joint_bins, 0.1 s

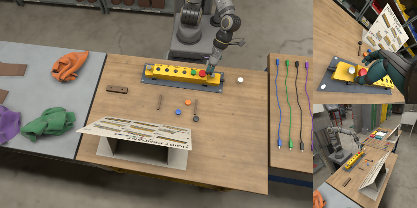R joints 8 -19 38 123 -23 53 68, 377 134 117, 0 0 -100, 90 -43 -1, 45, tips 13 10 104, 20 68 105, 6 69 105. Torso joints 388. Base. Camera 956 25 1035, -37 -12 -92, -16 98 -7

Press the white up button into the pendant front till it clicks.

128 144 146 118 113 135 145 144 128 128 128 128 128 128 128 128 128 128 128 128 128
